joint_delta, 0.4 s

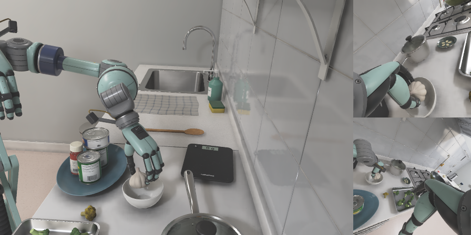R joints 114 9 -85 99 -104 95 -92, 499 73 300, 0 0 -100, 100 0 0, 96, tips 15 -12 123, 21 106 124, 4 106 125, -13 107 122. L joints 77 48 -74 84 54 -70 49, 685 313 98, 0 0 -100, -98 -18 0, 42, tips 15 -18 124, 21 -75 125, 4 -73 125, -12 -68 122. Torso joints 400. Camera 1213 -61 555, -67 63 -40, 67 74 4

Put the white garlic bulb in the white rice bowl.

L494500499500496505502485t501483497i499513497m500504499r500500500
